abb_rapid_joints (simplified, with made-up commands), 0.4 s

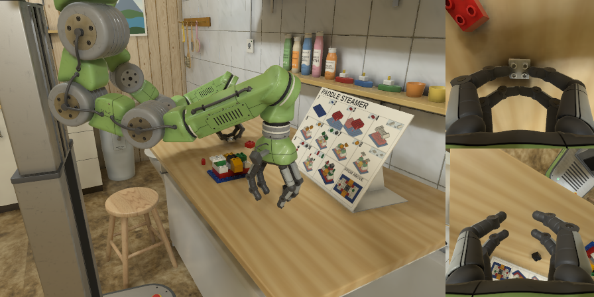R joints 27 -23 84 52 119 149 -35, 431 -378 978, 0 0 -100, -59 81 0, 42, tips 19 -29 147, 18 29 147, -18 29 146, -18 -29 146. L joints 14 19 12 78 127 139 115, 540 309 872, 0 0 -100, -100 -3 0, 25, tips 18 20 130, 18 -22 131, -18 -6 129, -18 6 129. Torso joints 761. Base. Camera 132 -988 1360, 26 89 -36, 96 -29 -2
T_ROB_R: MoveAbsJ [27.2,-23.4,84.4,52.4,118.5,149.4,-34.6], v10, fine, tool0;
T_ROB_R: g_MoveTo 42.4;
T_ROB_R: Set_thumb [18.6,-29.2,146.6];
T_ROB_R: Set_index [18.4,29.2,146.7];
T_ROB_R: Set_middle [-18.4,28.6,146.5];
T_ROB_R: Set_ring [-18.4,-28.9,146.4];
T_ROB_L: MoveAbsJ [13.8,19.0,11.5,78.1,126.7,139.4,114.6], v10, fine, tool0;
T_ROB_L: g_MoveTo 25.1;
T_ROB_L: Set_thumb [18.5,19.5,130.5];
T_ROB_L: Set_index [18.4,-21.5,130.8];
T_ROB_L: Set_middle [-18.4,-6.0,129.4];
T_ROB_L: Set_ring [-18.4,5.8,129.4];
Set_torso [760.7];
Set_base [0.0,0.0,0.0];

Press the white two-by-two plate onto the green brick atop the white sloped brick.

T_ROB_R: MoveAbsJ [12.2,-13.2,77.7,48.0,120.1,147.4,-32.2], v300, fine, tool0;
T_ROB_R: Set_thumb [18.6,-29.9,146.6];
T_ROB_R: Set_index [18.4,29.1,146.7];
T_ROB_R: Set_middle [-18.4,28.9,146.5];
T_ROB_R: Set_ring [-18.4,-28.9,146.3];
T_ROB_L: MoveAbsJ [8.0,12.6,25.1,79.2,110.6,158.9,90.7], v200, fine, tool0;
T_ROB_L: g_MoveTo 10.2;
T_ROB_L: Set_thumb [18.5,14.9,128.0];
T_ROB_L: Set_index [18.4,-13.0,126.9];
T_ROB_L: Set_middle [-18.4,0.0,126.3];
T_ROB_L: Set_ring [-18.4,-0.2,126.3];
Set_base [-0.1,0.0,0.0];
